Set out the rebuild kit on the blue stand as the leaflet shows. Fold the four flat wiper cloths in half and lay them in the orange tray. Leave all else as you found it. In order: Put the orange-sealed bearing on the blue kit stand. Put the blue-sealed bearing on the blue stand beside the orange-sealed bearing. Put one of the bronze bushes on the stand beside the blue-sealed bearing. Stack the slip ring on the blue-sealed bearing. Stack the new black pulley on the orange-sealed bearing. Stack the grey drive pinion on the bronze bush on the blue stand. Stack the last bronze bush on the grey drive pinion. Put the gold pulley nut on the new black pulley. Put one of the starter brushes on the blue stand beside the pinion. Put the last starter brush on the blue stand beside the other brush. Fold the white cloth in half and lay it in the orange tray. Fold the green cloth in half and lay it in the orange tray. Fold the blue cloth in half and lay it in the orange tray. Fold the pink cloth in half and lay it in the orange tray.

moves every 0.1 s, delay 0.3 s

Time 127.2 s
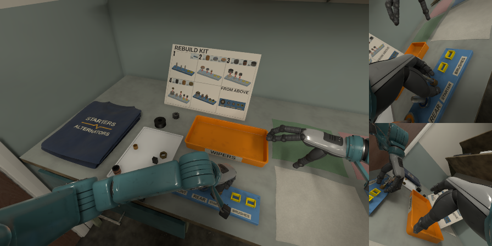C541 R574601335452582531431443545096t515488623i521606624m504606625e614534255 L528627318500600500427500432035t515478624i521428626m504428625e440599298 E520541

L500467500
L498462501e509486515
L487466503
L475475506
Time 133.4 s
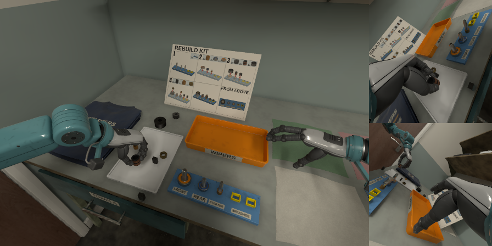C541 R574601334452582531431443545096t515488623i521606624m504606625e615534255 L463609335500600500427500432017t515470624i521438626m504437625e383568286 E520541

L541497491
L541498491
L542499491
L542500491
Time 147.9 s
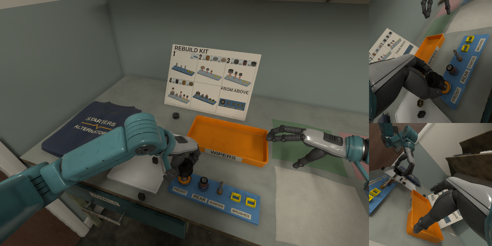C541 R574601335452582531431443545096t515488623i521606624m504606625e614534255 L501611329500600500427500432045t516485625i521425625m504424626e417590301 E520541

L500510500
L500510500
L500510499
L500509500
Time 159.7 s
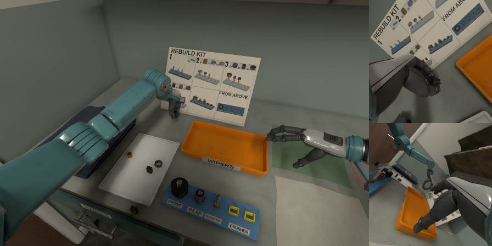C541 R574601335452582531431443544096t515488623i521606624m504606625e614534255 L491614399500600500470500405026t515476624i522435625m504436626e440577317 E520541

L516497460499505500500
L516497459499505500500
L517497459499506500500
L517497460499506500500
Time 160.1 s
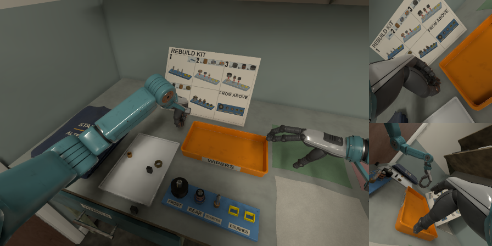C541 R574601335452582531431443544096t515488623i521606624m504606625e614534255 L498611380500600501462501408026t515476624i522435625m504436626e434582312 E520541

L517496460499505500500
L517496460499505500500
L517496460500505500500
L516497460500505500500
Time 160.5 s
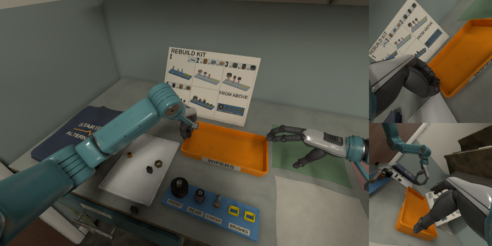C541 R574601335452582531431443544096t515488623i521606624m504606625e614534255 L504609363500600501455501411026t515476624i522435625m504436626e433587309 E520541

L516497460499505500500
L516496460499506500500
L516496460500506500500
L516496460500505500500e513504497
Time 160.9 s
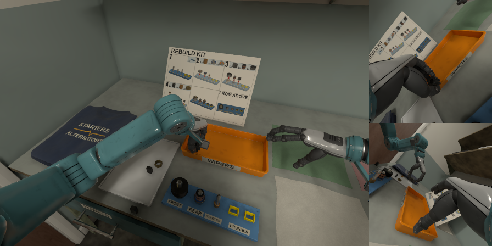C541 R574601335452582531431443544096t515488623i521606624m504606625e614534255 L511608346500600501449501414026t515476624i522435625m504436626e435590306 E520541

L516496460499505501500
L516496461499505500500
L514498465500505500500
L511502470500504500500
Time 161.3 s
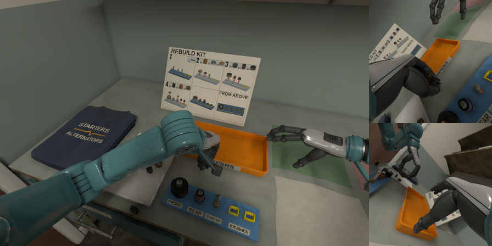C541 R574601335452582531431443544096t515488623i521606624m504606625e614534255 L518606328500600501442501419026t515476624i522435625m504436626e439593304 E520541

L508507477
L505511484499501500500
L502510491
L501507495
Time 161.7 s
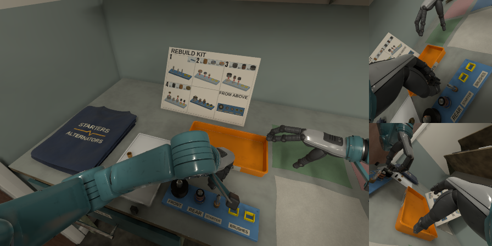C541 R574601335452582531431443544096t515488623i521606624m504606625e614534255 L523606314500600501437501423026t515476624i522435625m504436626e446596302 E520541

L500503498
Lt502481495i499512496
hold
hold
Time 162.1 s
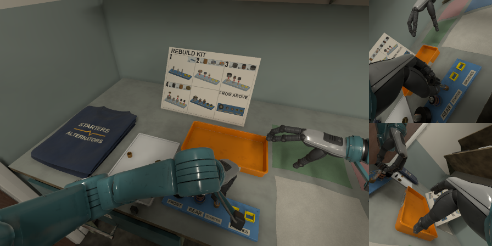C541 R574601335452582531431443544096t515488623i521606624m504606625e614534255 L525609309500600500436500423026t515476624i522435625m504436626e446598299 E520541

L500501501
L500502501
L500504501
L500506501
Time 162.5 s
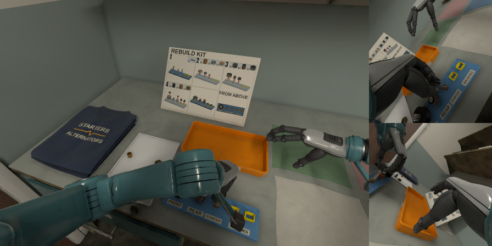C541 R574601335452582531431443544096t515488623i521606624m504606625e614534255 L525610308500600500436500423026t516476624i521435625m504436626e446598299 E520541

L500509501
L500511500
L500512499
L500511500
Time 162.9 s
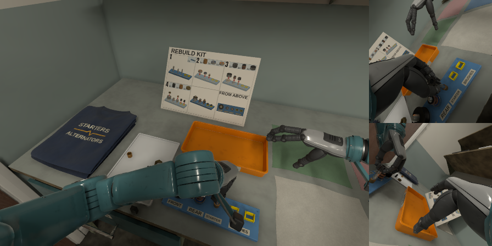C541 R574601335452582531431443544096t515488623i521606624m504606625e614534255 L525612309500600500436500423026t516476624i521435625m504436626e445598299 E520541

L500511500
L500512500
L500511500
L500509500
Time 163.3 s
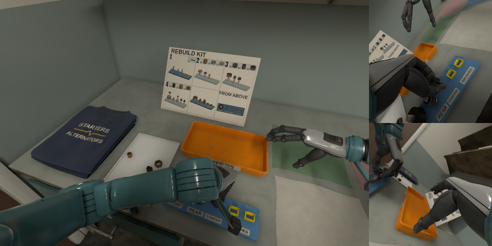C541 R574601335452582531431443545096t515488623i521606624m504606625e614534255 L525616309500600500436500423026t516476624i521435625m504436626e443600297 E520541

L500507500
L500505500
L500503500
L500502500
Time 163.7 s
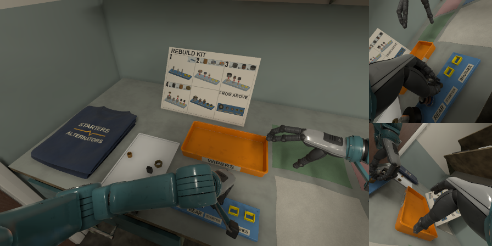C541 R574601335452582531431443544096t515488623i521606624m504606625e614534255 L525621309500600500436500423026t516476624i521435625m504436626e442601295 E520541

hold
hold
L500500500t500486497i499509498m500506498
Lt500495499i500503499m500502499
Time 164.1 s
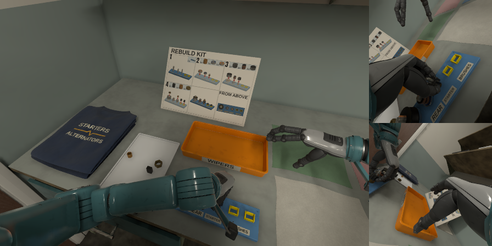C541 R574601335452582531431443544096t515488623i521606624m504606625e614534255 L525623309500600500436500423026t516476624i521435625m504436626e441602295 E520541

Lt500501500i500499500m500499500
Lt500501500i500499500
Lt500501500i500498500m500498500
Lt500502500i500498500m500497500
Lt500505500i500494500m500493500
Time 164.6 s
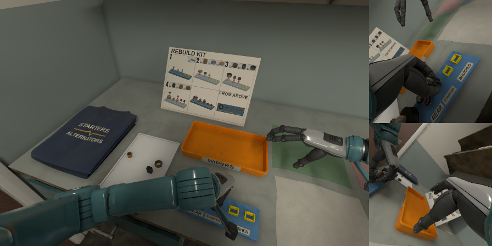C541 R574601335452582531431443544096t515488623i521606624m504606625e614534255 L525623309500600500436500423029t516478624i521433625m504435626e441602295 E520541

Lt500506500i500493500m500490500
Lt499503500m500493500
Lt499499500i500497500
hold
hold
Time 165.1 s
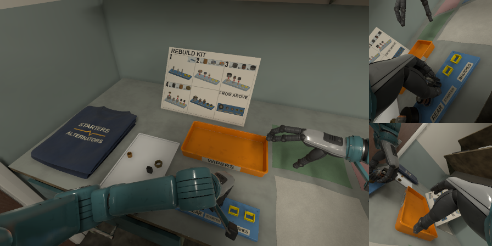C541 R574601335452582531431443544096t515488623i521606624m504606625e614534255 L525623309500600500436500423040t516483624i521428625m504428626e441602295 E520541

L500497500
L500491500
L500483500e506494508
L499475500e508492511
L495468503e508490513
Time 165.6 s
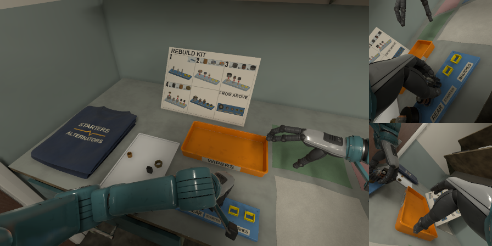C541 R574601335452582531431443544096t515488623i521606624m504606625e614534255 L525623309500600500436500423042t515482624i521425625m504425626e441601295 E520541

L489466507
L477478515500499500500
L466492522500498500500
L460500524500498500500
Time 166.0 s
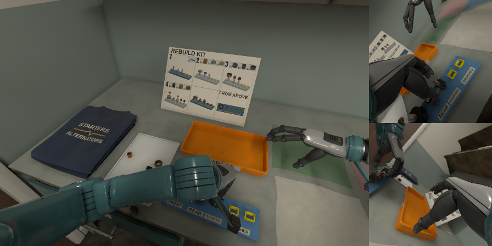C541 R574601335452582531431443544096t515488623i521606624m504606625e614534255 L524612309500600500436500423042t515482624i521425625m504425626e444598299 E520541

L460501525500498501500
L461502525500498501500
L461502525500498500500
L460501524500498500500
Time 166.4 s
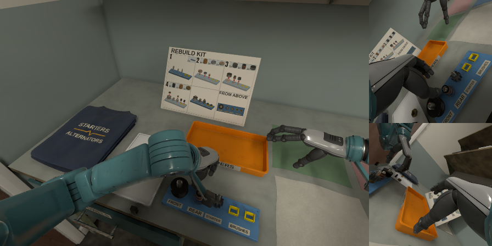C541 R574601335452582531431443544096t515488623i521606624m504606625e615534255 L514607316501600500437500422042t515482624i521425625m504425626e433595301 E520541

L460501524501498500500e458482492
L461501525501498500500
L460501525500498500500
L460501525500498500500
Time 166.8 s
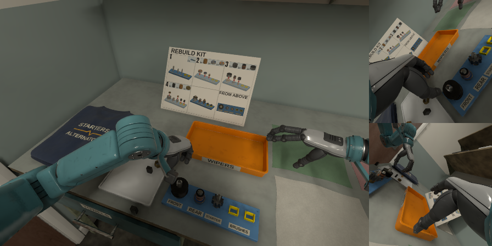C541 R574601335452582531431443544096t515488623i521606624m504606625e615534255 L495607328500600500440500420042t515482624i521425625m504425626e415591299 E520541

L460501525500498500500
L461502525500497501500
L461502525
L461505524500498500500
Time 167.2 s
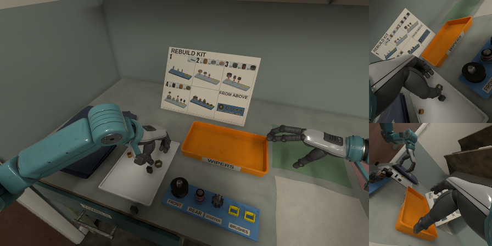C541 R574601335452582531431443544096t515488623i521606624m504606625e615534255 L478608339500600500442501419042t515482624i521425625m504425626e398582294 E520541

L463509523500498500500
L469516519
L477522514
L484523509
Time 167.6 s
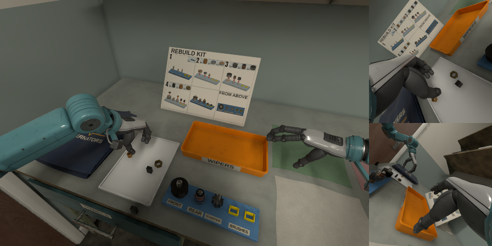C541 R574601335452582531431443544096t515488623i521606624m504606625e614534255 L461609349500600500444500417042t515482624i521425625m504425626e388574290 E520541

L489520506
L494514504
L497508502
L499503501
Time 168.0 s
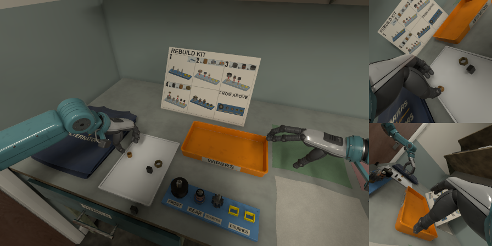C541 R574601335452582531431443545096t515488623i521606624m504606625e615534255 L451617356500600500445500416042t515482624i521425625m504425626e384571286 E520541

hold
hold
hold
L500501500t500494500i500505500m500506499
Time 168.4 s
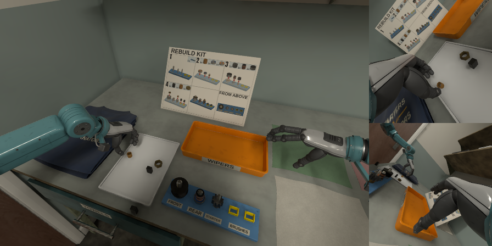C541 R574601335452582531431443544096t515488623i521606624m504606625e614534255 L449621357500600500445500416042t515482624i521425625m504425626e384572286 E520541

L500503500
L500506500i500505500m500506500
L500508500500499499500t500499500i500501500m501500500
L500510499t501493498i500505499m500502499
L500512499t500499500i500501500m500501500
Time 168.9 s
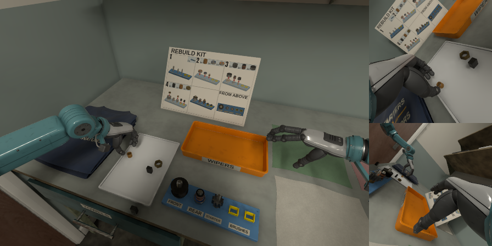C541 R574601335452582531431443544096t515488623i521606624m504606625e615534255 L449622357500600500445500416032t515477624i521429625m504430625e384572286 E520541

L501512500t500493498i499505499m500503499
L501511500t501488497i499508498m500505499
L500509500t500500501i500501500m500500501
L500507500t500497500i500502500m500501500
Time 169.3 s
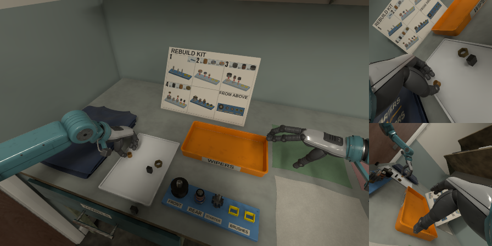C541 R574601335452582531431443544096t515488623i521606624m504606625e615534255 L449626357501600500446500416026t516473624i521432625m504431625e385574285 E520541

L500505500t499508502i501495502m500498501
L500503500i500496501
hold
hold
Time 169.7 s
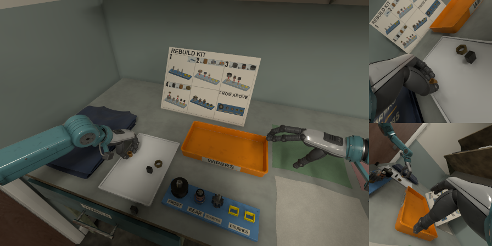C541 R574601335452582531431443544096t515488623i521606624m504606625e615534255 L449630357501600500446501416018t516468623i521436624m504434625e386576284 E520541

hold
Lt500497500i500503500m500503500
Lt500495500i500505500m500505500
Li500505500m500505500
Lt500496500i500505500m500505500
Lt500497500i500505500m500505500
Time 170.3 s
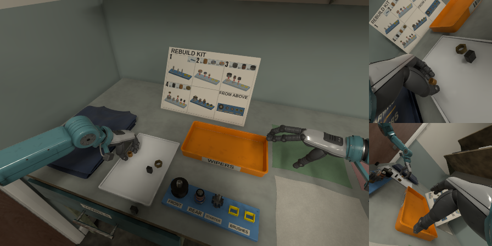C541 R574601335452582531431443544096t515488623i521606624m504606625e614534255 L449630357501600500446501416025t515474624i521433625m504433625e386577284 E520541

Lt500496500i500505500m500505500
Lt500499500i500506500m500501500
Lt500501500i500506500
Lt500496499i500502499m500503499
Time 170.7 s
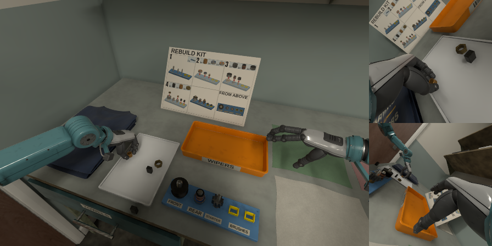C541 R574601335452582531431443544096t515488623i521606624m504606625e614534255 L449630357501600500446501416014t515468624i521439626m504439626e386577284 E520541

Lt501491497i500502498m500504498
hold
Li500502499m500504499
Li500503499
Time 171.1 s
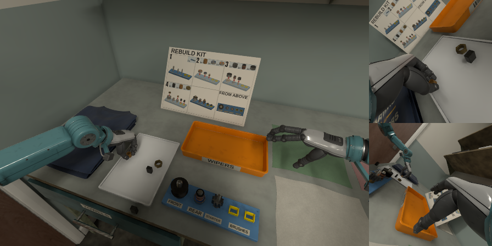C541 R574601335452582531431443544096t515488623i521606624m504606625e614534255 L449630357501600500446501416011t515469625i521444626m504440626e386577284 E520541

Lt499494499m501505498
Lm501506498
hold
L500497500
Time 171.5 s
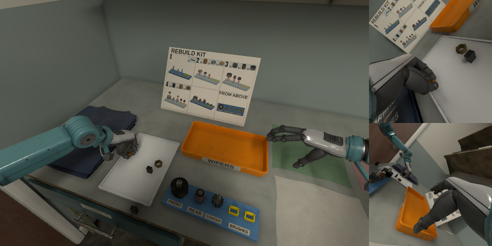C541 R574601335452582531431443544096t515488623i521606624m504606625e614534255 L449630357501600500446501416008t516466623i521443625m503440626e386577284 E520541

L500492500
L501484499
L504477498t499492498
L512471494500502500500
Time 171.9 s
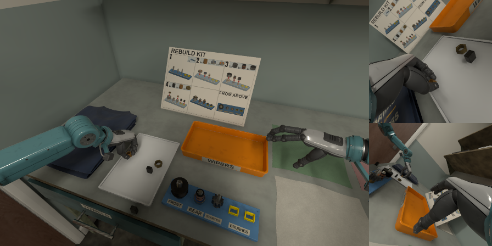C541 R574601335452582531431443544096t515488623i521606624m504606625e614534255 L449630357500600500446500416009t516466624i521444625m504441626e386576284 E520541

L521470488500505500500
L529474483499506500500m500506497
L533479481499507500500
L535483480500507500500t499491497i499503499
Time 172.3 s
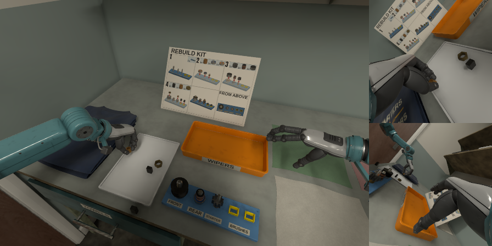C541 R574601335452582531431443544096t515488623i521606624m504606625e615534255 L452621356500600501445501416008t516466624i521444625m504441626e385573286 E520541

L536485480500506500500i499504499m501506497
L537487479499506500500
L537489478499505500500t499491497i500503499m501507497
L537492477500503500500
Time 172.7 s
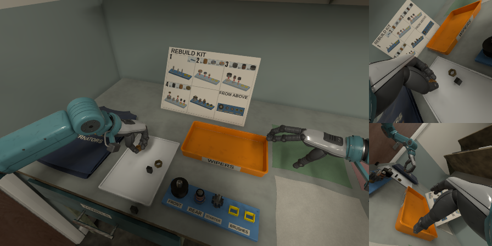C541 R574601335452582531431443545096t515488623i521606624m504606625e614534255 L465611348500600500437500422008t516466624i521444625m504441626e389575290 E520541

L537494476
L537497476
L537499476
L537499476
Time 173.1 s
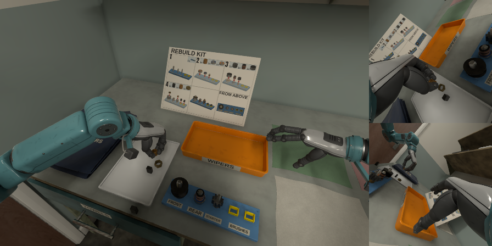C541 R574601335452582531431443545096t515488623i521606624m504606625e614534255 L480607339500600500432500426008t516466624i521445625m504441626e399582296 E520541

L537499475
L537500475
L537500476
L537500476
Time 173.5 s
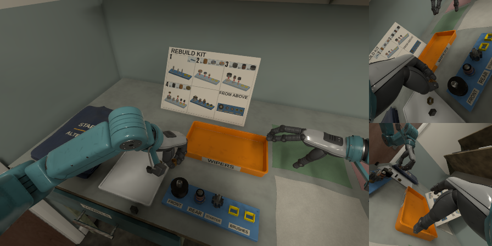C541 R574601335452582531431443545096t515488623i521606624m504606625e614534255 L496606328500600500432500426008t516466624i521445625m504441626e414589301 E520541

L536500476
L533500478
L528502481
L521508486
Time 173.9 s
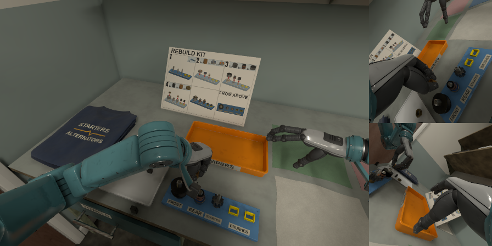C541 R574601335452582531431443545096t515488623i521606624m504606625e614534255 L511606318500600500432500426008t516466624i521445625m504441626e431594302 E520541

L513512491
L507512495
L503508498
hold
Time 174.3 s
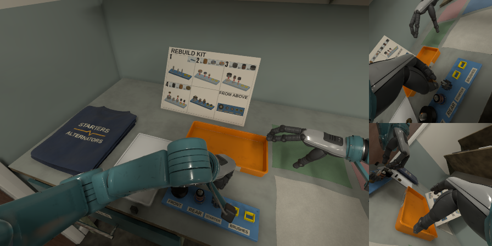C541 R574601335452582531431443545096t515488623i521606624m504606625e614534255 L523607310500600500432500426008t516466624i521445625m504441626e445596301 E520541

L500501500
hold
hold
hold
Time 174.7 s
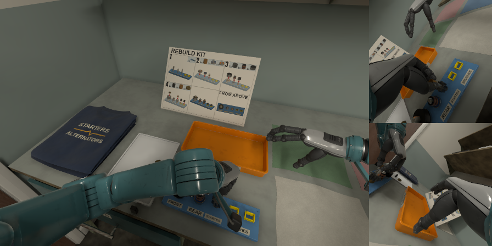C541 R574601335452582531431443544096t515488623i521606624m504606625e614534255 L525611308500600500432500426008t516466624i521445625m504441626e445598300 E520541

L500501500501500500500
hold
L500501499502500501500
L500501499503500501500
L500501499503500501500
L500501499503500501500
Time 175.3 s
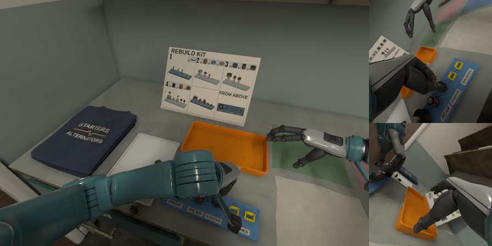C541 R574601335452582531431443544096t515488623i521606624m504606625e615534255 L525611308500600501432501426008t516466624i521445625m504441626e445598299 E520541

L501502499503500501500t498491497i500502499m500508496
L501504499503500500500
L500507499
L499509500
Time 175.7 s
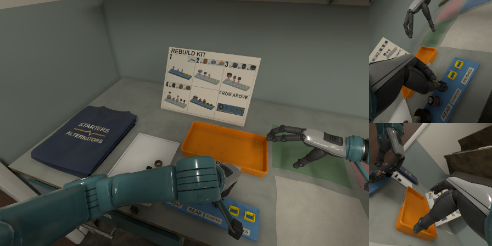C541 R574601335452582531431443544096t515488623i521606624m504606625e614534255 L525611308499600504432502426008t516466624i521445625m504441626e445598299 E520541

L500510500
L500509500
L500508500
L500506500i500501500
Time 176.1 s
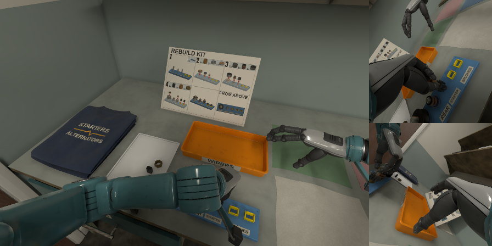C541 R574601335452582531431443544096t515488623i521606624m504606625e615534255 L525614308498600508432505427007t515466624i521445624m503441625e444599299 E520541

L500505500
hold
L500502500
hold
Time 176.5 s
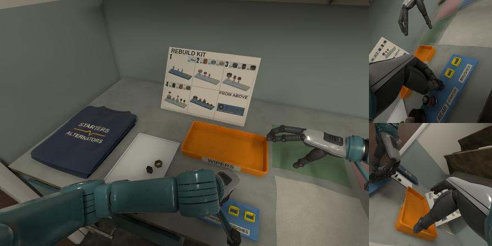C541 R574601335452582531431443544096t515488623i521606624m504606625e615534255 L525617308499600507432504427008t516466624i521445624m503441625e443600297 E520541

hold
Lt498493498m501506497
Lt499498499i500501500m500502499
Lt500501500i500499500m500499500
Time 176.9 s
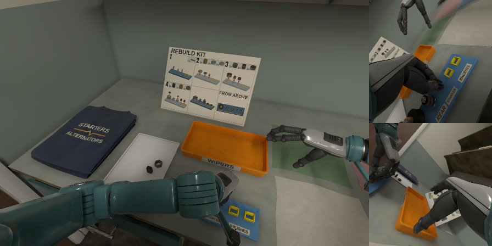C541 R574601335452582531431443544096t515488623i521606624m504606625e615534255 L525618308499600508432505427008t516466624i521445625m503441625e443600297 E520541

Lt500501500i500498500m500499500
Lt500502500i500497500m500498500
Lt500503500i500497500m500498500
Lt500506500i500493500m500494499
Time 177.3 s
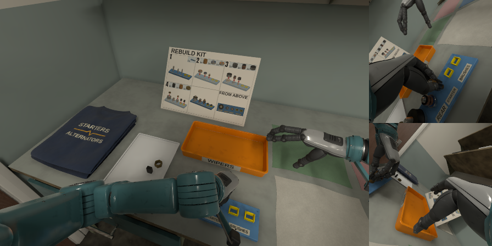C541 R574601335452582531431443544096t515488623i521606624m504606625e615534255 L525618308498600507432504427009t515466624i522444625m503440626e443600297 E520541

Lt500511500i500488500m500490499
Lt500508501i500489501
Lt500505500m501495500
Lt500501500
